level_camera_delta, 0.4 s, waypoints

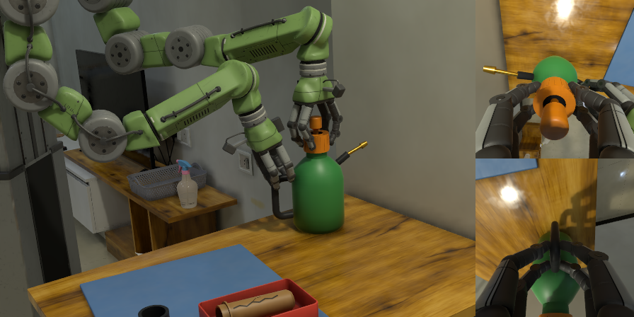R 64 448 1384, 32 94 10, -29 0 96, 10, tips 19 -12 146, 18 14 146, -18 13 145, -18 -13 146. L 150 371 1410, 0 100 0, -82 0 -57, 39, tips 20 27 146, 18 -29 146, -18 -28 146, -18 27 146. Base. Camera 580, -2 27 96, 100 8 0

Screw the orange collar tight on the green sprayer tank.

R500500500500500500490t500524487i500464478m501467481r500531483 L500500500500603500485t499473489i500538484m500537484r500465485 B500500500
